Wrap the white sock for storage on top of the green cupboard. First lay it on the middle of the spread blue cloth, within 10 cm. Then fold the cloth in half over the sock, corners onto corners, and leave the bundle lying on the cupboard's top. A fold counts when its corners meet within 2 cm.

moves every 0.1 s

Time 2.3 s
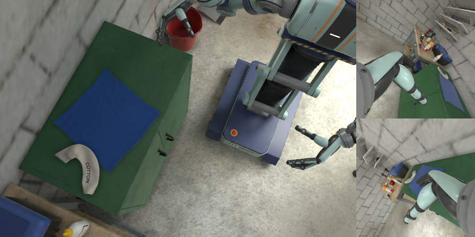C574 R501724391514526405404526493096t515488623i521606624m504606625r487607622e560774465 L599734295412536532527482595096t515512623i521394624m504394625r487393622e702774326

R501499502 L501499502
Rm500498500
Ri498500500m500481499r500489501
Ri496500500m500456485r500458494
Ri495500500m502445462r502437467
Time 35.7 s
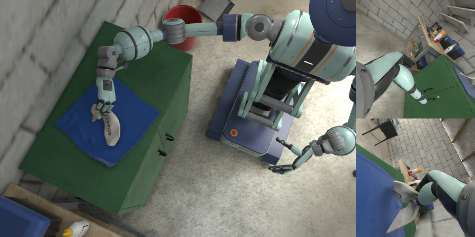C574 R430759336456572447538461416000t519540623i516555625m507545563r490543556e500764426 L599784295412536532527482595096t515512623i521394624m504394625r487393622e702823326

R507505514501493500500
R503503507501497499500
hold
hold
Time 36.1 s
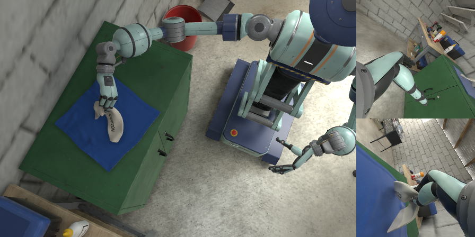C574 R432760339459573445543462418000t519540623i516555625m507545563r490543556e500764427 L599784295412536532527482595096t515512623i521394624m504394625r487393622e702823326

hold
hold
R502501502
R502502502
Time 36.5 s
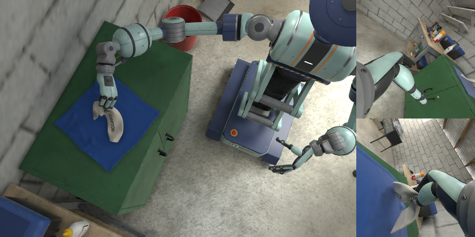C574 R432760339460573445543462418000t519540623i517555624m507545563r490543556e500764427 L599784295412536532527482595096t515512623i521394624m504394625r487393622e702823326

hold
hold
hold
hold
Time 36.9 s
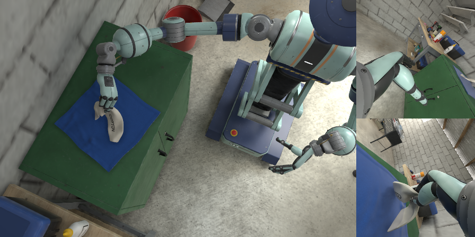C574 R432761339460573445543462418000t519540623i516555624m507545563r490543556e500764427 L599784295412536532527482595096t515512623i521394624m504394625r487393622e702823326

hold
R499505508
R496512513
R495518518e500503501
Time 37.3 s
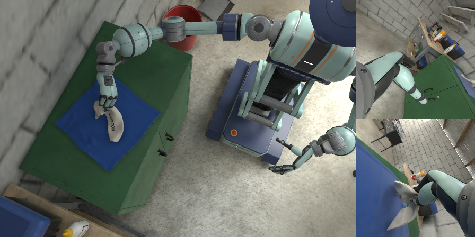C574 R431763341459573445543462418000t519540623i516555624m507545563r490543556e500765429 L599784295412536532527482595096t515512623i521394624m504394625r487393622e702823326

R497521520
R503522520501501500500
R509523518502501500500
R512523517503501500500
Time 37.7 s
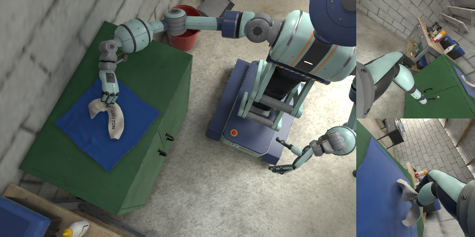C574 R431771347459574447543464417000t519540623i516555624m507545563r490543556e502765439 L599784295412536532527482595096t515512623i521394624m504394625r487393622e702823326

R515522517503500499500
R515520516503500499500
R515518517503500499500e503489515
R509477509497500507500e501455514
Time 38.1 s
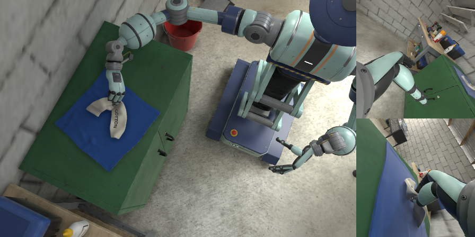C574 R435778351459576450543467416000t519540623i516555624m507545563r490543556e504759449 L599784295412536532527482595096t515512623i521394624m504394625r487393622e702823326

R515489506497500502500e503449510
R519533519505502495500e504467507
R516542520506501495500
hold
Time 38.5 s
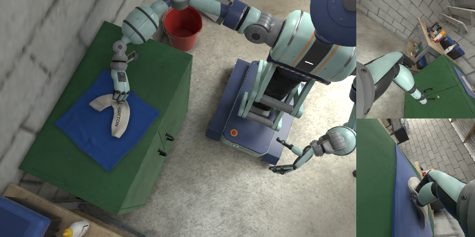C574 R438783353458577452541469414000t519540623i516555625m507545563r490543556e506742453 L599784295412536532527482595096t515512623i521394624m504394625r487393622e702823326

hold
hold
hold
hold
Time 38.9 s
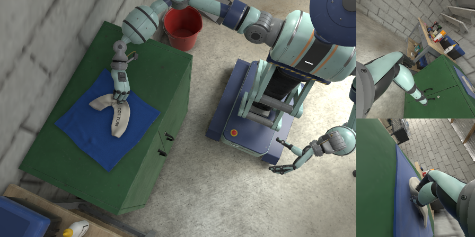C574 R439783353458577452542469414000t519540623i516555624m507545563r490543556e506742453 L599784295412536532527482595096t515512623i521394624m504394625r487393622e702823326

R505501506
R504501510501500500500
R502501515502500499500e499509499
R500501518503500499500e499509499
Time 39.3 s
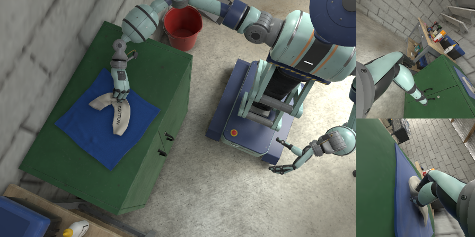C574 R438783356459578453541470414000t519539623i516555624m507545563r490543556e506741453 L599784295412536532527482595096t515512623i521394624m504394625r487393622e702823326

R499501519503501498500e499511500
R499501519
R500501516502500499500
R501501511
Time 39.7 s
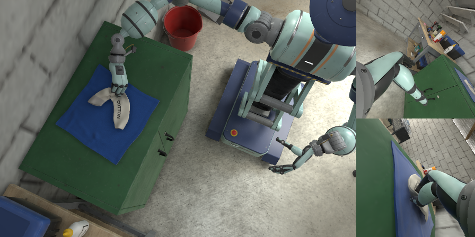C574 R436783362460580456539472413000t519539623i516555624m507545563r490543556e507740455 L599784295412536532527482595096t515512623i521394624m504394625r487393622e702822326

R503501506
hold
hold
hold
R504501503
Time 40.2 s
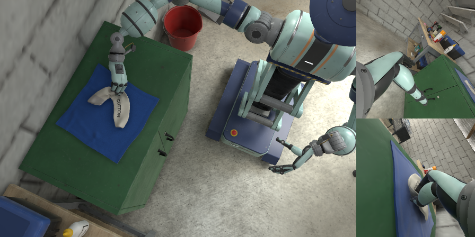C574 R436783363460581456539472412000t518539623i516555624m507545563r490543556e507740455 L599784295412536532527482595096t515512623i521394624m504394625r487393622e702822326

R504499503
R505491502e497512496
R506480502e497512497
R506469502i501491497e497509496
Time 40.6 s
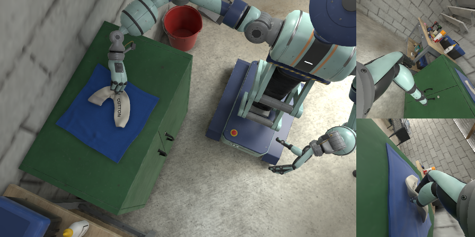C574 R437778363460581457539472412000t518538624i517554624m507545563r490543556e507740456 L599784295412536532527482595096t515512623i521394624m504394625r487393622e702823326

R507462503e498506496
R511462503499497501500 L501499501
R515464504497493501500
R520469506496489500500
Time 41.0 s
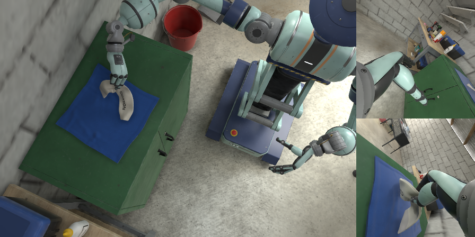C574 R441762363462579452545471416000t517540623i516556625m507545563r490543556e509738458 L599784295412536532527482595096t515512623i521394624m504394625r487393622e702823326

R521476506495487500500
R517490506495488500500
R510505506496491500500
R502517505498495500500
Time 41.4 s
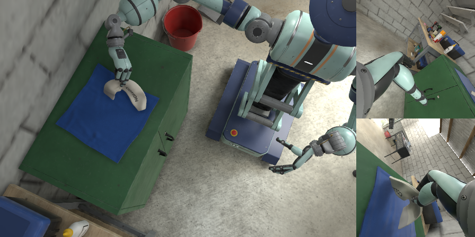C574 R446759365470576442557466425000t515541622i516557625m507545563r490543556e509739459 L599784295412536532527482595096t515512623i521394624m504394625r487393622e702823326

R497524504500498500500
R495526504502501500500
R494525504502503500500
R495524503503504500500
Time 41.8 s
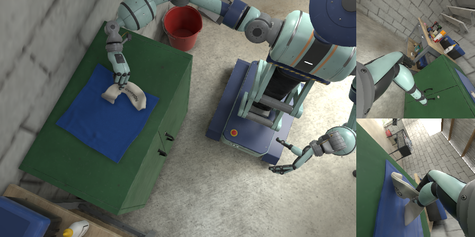C574 R442770365469577445555467423000t514542622i516557625m507545563r490543556e508742457 L599784295412536532527482595096t515512623i521394624m504394625r487393622e702823326

R494524502503504500500
R494524502503504500500
R494524502503504500500t502507498
R495521502503504501500
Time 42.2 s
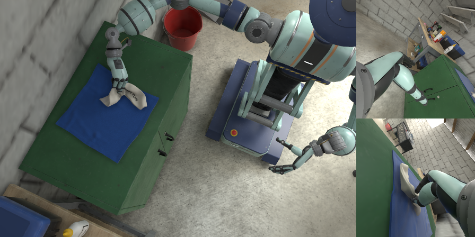C574 R438780365466580450550471419000t514540623i516556625m507545563r490543556e506745455 L599784295412536532527482595096t515512623i521394624m504394625r487393622e702823326

R497517502502504501500
R500509502
R502504503501500500500
hold
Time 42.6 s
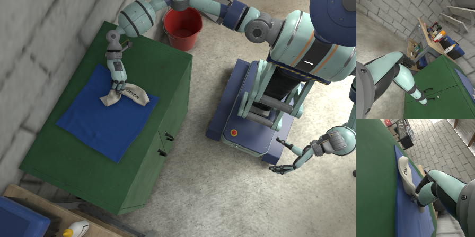C574 R436783365464580453548472417000t515539623i516556625m507545563r490543556e506746454 L600784295412536532527482595096t515512623i521394624m504394625r487393622e702823326

hold
hold
hold
R505492501
R507481500
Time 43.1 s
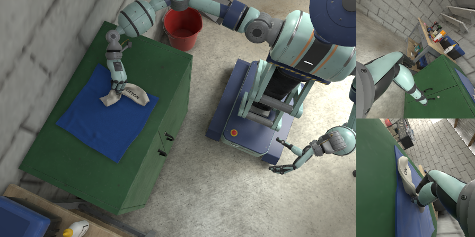C574 R437782365465581453548472417000t515540623i516556625m507545563r490543556e506746454 L599784295412536532527482595096t515512623i521394624m504394625r487393622e702823326

R509469499
R511461498499501500500
R512460498498505501500
R512463497497509501500
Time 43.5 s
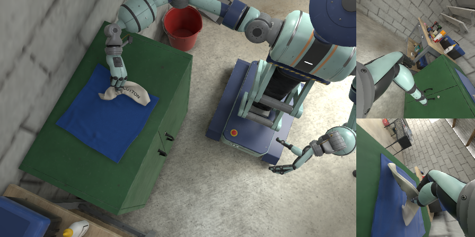C574 R440767363463580453545472415000t515539624i516555625m507545563r490543556e507742457 L599784295412536532527482595096t515512623i521394624m504394625r487393622e702823326

R511469497496513501500
R511476496495516502500
R510483497495516502500
R508488498496513501500
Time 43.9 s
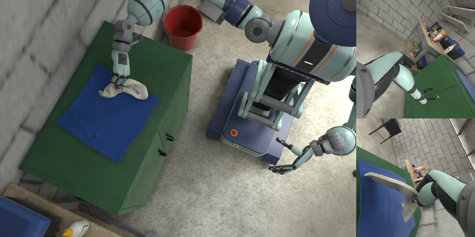C574 R443756361452577458527467409000t514540623i516555625m507545563r490543556e513732464 L599784295412536532527482595096t515512623i521394624m504394625r487393622e702823326

R504493500498507500500
R502498501499502500500
hold
hold
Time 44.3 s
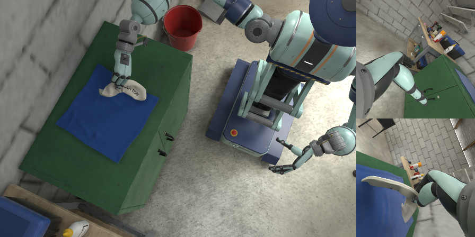C574 R443755360449576460521466408000t514540623i516555625m507545563r490543556e514729465 L599784295412536532527482595096t515512623i521394624m504394625r487393622e702823326

hold
hold
hold
hold
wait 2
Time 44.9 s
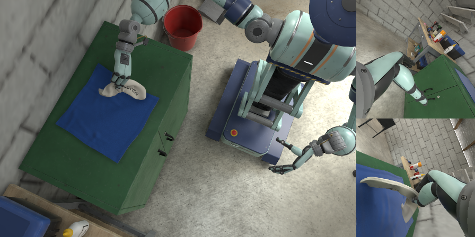C574 R443755360449576460521466408000t514540623i516555625m507545563r490543556e514729465 L599784295412536532527482595096t515512623i521394624m504394625r487393622e702823326

hold
R497499501501506501500
R493499499501512501500
R491498497501516502500
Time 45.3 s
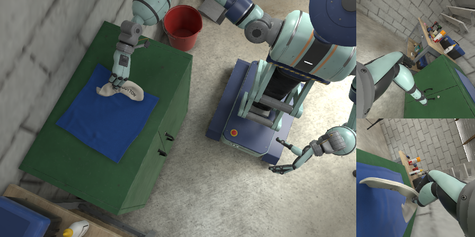C574 R441755359444576467510467406000t514540623i516555625m507545563r490543556e515725464 L599784295412536532527482595096t515512623i521394624m504394625r487393622e702823326

R490499496501518502500
R488502497501518502500
R488506497501517502500
R489515501501511502500
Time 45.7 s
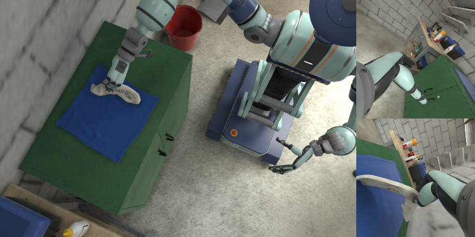C574 R436756358437575482489468406000t513540623i516555625m507545563r490543556e520704451 L599784295412536532527482595096t515512623i521394624m504394625r487393622e702823326

R492523504
R491527509
R491526510
R494526507501499500500
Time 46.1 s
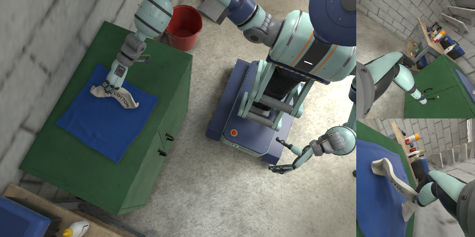C574 R431767359436575484486469406000t513540623i516555625m507545563r490543556e517707448 L599784296412536532527482595096t515512623i521394624m504394625r487393622e702823326

R497524504502499500500
R498524504502498500500
R499524504502498500500
R500522504503498500500
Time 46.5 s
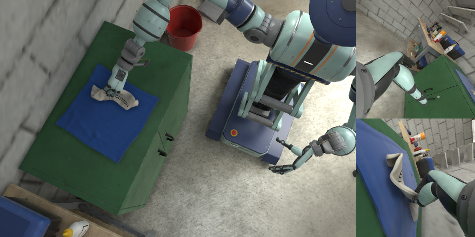C574 R430779360437576485489472405000t513540623i516555625m507545563r490543556e513714448 L599784295412536532527482595096t515512623i521394624m504394625r487393622e702823326

R500518503
R501510502
hold
R501502503
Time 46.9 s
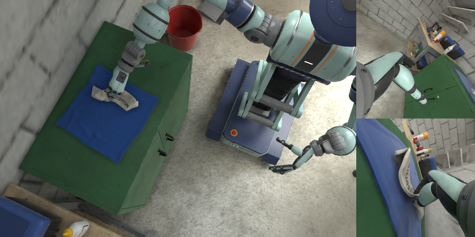C574 R430783360436576486489473404000t513540623i516555625m507545563r490543556e512716447 L599784295412536532527482595096t515512623i521394624m504394625r487393622e702823326

hold
hold
hold
hold
hold
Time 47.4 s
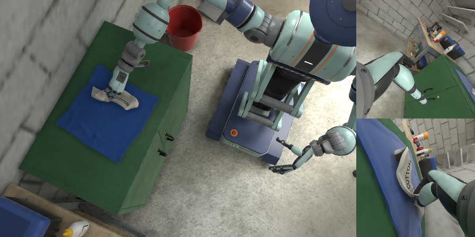C574 R430783360436576486489473404000t513539623i516555625m507545563r490543556e512716447 L599784295412536532527482595096t515512623i521394624m504394625r487393622e702823326

hold
hold
hold
hold
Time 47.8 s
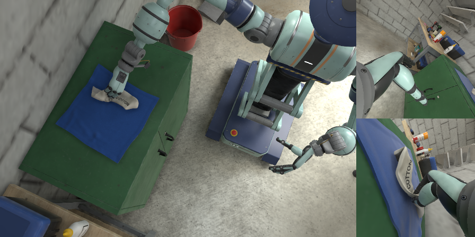C574 R430783360436576486489473404000t513539623i516555625m507545563r490543556e512716447 L599784295412536532527482595096t515512623i521394624m504394625r487393622e702823326

hold
hold
hold
hold
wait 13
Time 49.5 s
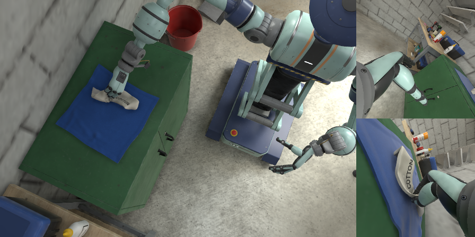C574 R430783360436576486489473404000t514538624i516555625m507545563r490543556e512716447 L599784295412536532527482595096t515512623i521394624m504394625r487393622e702823326

hold
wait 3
R501500503499500499500t502509497
R502499503497500499500t502508497i501492497
R502499504495500499500t502505498i501495498m500500502r500499502
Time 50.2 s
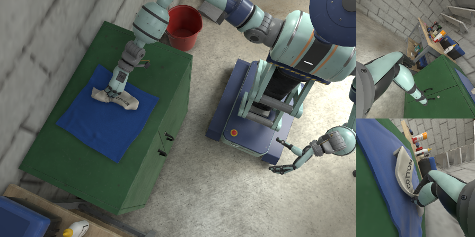C574 R430783361437576484489471405000t514539624i516555625m507545563r490543556e512717449 L599784295412536532527482595096t515512623i521394624m504394625r487393622e702823326

R502499504495500499500t501500500i500500499m500499507r500497506
R501498505495500499500t501494501i499506501r500499507
R501497504495500499500t501495501i499504501m499499508r500498507
R501497505495500499500t501492501i499507501r500499505
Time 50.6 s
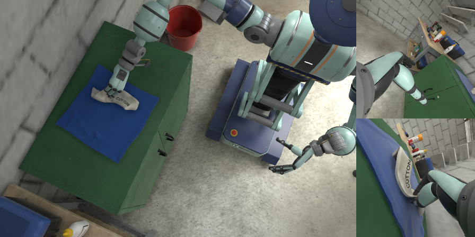C574 R430783361438575479488464407002t515534624i516559625m507543570r490541563e511722454 L599784295412536532527482595096t515512623i521394624m504394625r487393622e702823326

R502496505495500499500t500498500i500502500
R502496505495500499500t500496500i500504500m500501502
R501497505495500499500t500499500i500501500
R500498505496500499500t500496500i499504500m500500501
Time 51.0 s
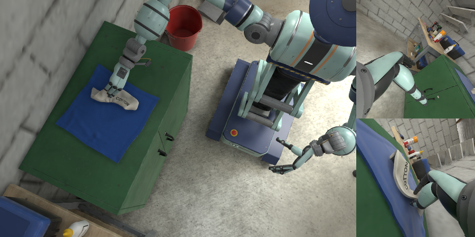C574 R431782362439575474487458410008t515530624i516563625m506544574r490540566e512728458 L599784295412536532527482595096t515512623i521394624m504394625r487393622e702823326

R500498505496500500500t500494500i499506500
hold
R500498503499500500500i500504500
hold
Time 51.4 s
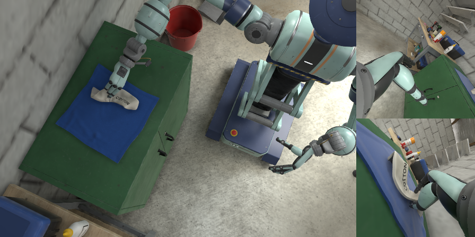C574 R431781362439574471487455412016t515525624i515568625m506544575r490540566e512730460 L599784295412536532527482595096t515512623i521394624m504394625r487393622e702823326

hold
hold
hold
hold
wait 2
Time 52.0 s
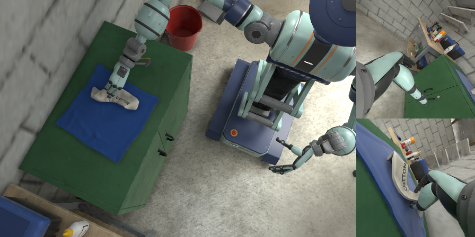C574 R431781362439574471487455412017t515525624i515569625m506544575r490540566e512730460 L599784295412536532527482595096t515512623i521394624m504394625r487393622e702823326

hold
R502498511t500499500i500501500
R504496518
R505487519t500496500i500504500
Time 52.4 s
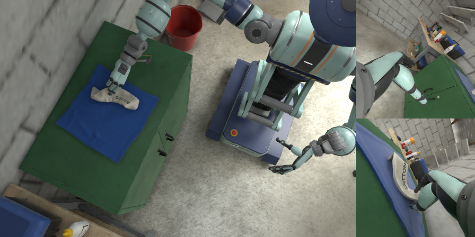C574 R432780367439574471487455412018t515524624i515570625m506544574r490540566e513731463 L599784295412536532527482595096t515512623i521394624m504394625r487393622e702823326

R505479516
R503471508501499500500
R502467497502498501500e497487488
R502474481504496501500e490485474
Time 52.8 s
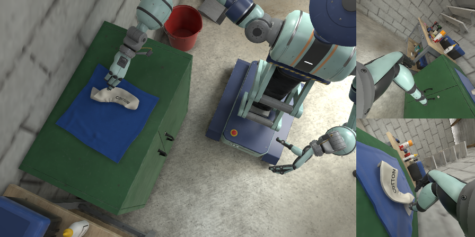C574 R433768367439574472489456411022t515521624i515573625m506543574r490540566e516727466 L599783295412536532527482595096t515512623i521394624m504394625r487393622e702823326

R504485467507494502500e484488463
R505495461508493503500e481495458
R505498462508493503500e482498457
R506499464508494503500e484501458
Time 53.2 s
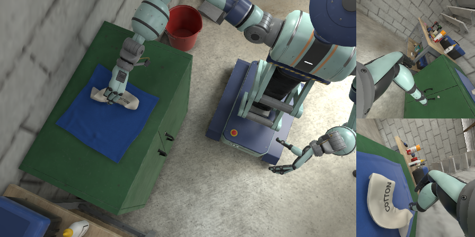C574 R435766349439576475499468405023t515521624i515573625m506543574r490540566e511722454 L599784295412536532527482595096t515512623i521394624m504394625r487393622e702823326

R506499464508494503500e485502456
R506499464507493503500e487502455
R506500460508493503500e490497447
R506500456509493503500e492496440
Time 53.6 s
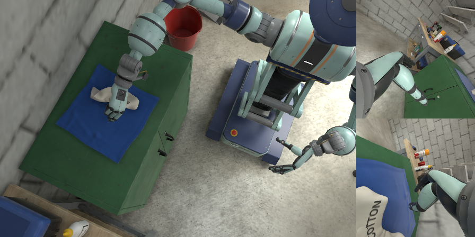C574 R436767331439576479509480402023t515521624i515573625m506543574r490540566e507721438 L599784295412536532527482595096t515512623i521394624m504394625r487393622e702823326

R508500452509492503500e495498435
R508501451509492503500
R507505454508493503500
R506510459506494503500
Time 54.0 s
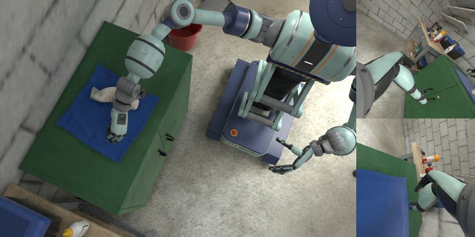C574 R439769310439577483520494402023t515521624i515573625m506543574r490540566e506720416 L599784295412536532527482595096t515512623i521394624m504394625r487393622e702823326

R505515465503496502500
R504519472501498502500
R503520479
R502517485
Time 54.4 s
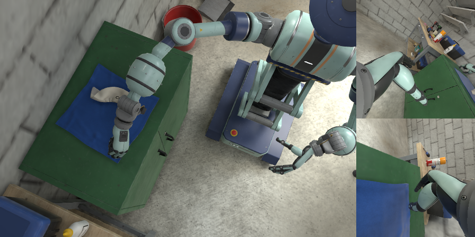C574 R439778298438577483523496403023t515521624i515573625m506543574r490540566e506726401 L599784295412536532527482595096t515512623i521394624m504394625r487393622e702823326

R502510491
R502503498
hold
hold
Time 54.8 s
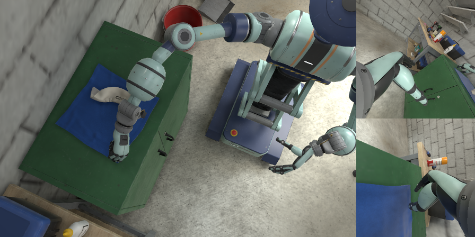C574 R439780296438577482523496403023t515521624i515573625m506543574r490540566e506728397 L599784295412536532527482595096t515512623i521394624m504394625r487393622e702823326

hold
hold
R503504502500499500500
R503510501
R502513502
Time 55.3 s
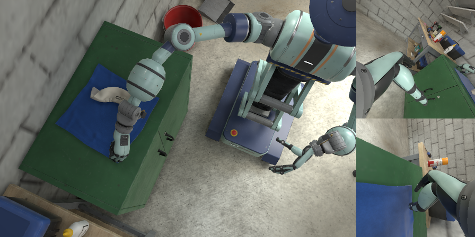C574 R439782295438577482524496403023t515521624i515573625m506543574r490540566e506730397 L599784295412536532527482595096t515512623i521394624m504394625r487393622e702823326

R503512502e503511483
R503510503e504509483
R503507502e504510484
R502508503e503511484
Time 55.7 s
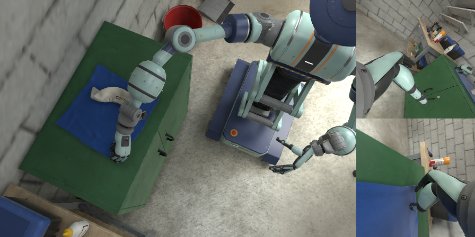C574 R439786295438576481524495403023t512521624i515573625m506543574r490540566e506730396 L600783296412536532527482595096t515512623i521394624m504394625r487393622e702823326

R502507503t504499500
hold
Rt505499500
Rt506500501
Rt507500501
hold
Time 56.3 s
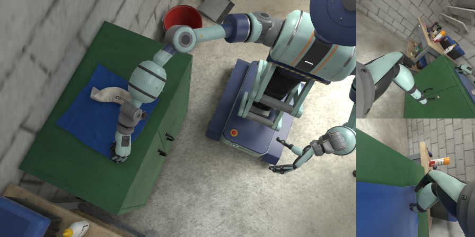C574 R439786295438576481524495403023t512520624i515573625m506543574r490540566e507729396 L600783296412536532527482595096t515512623i521394624m504394625r487393622e702823326

Rt508500501
R502501503
R502494503t509500501
R503493498501499500500i500501500
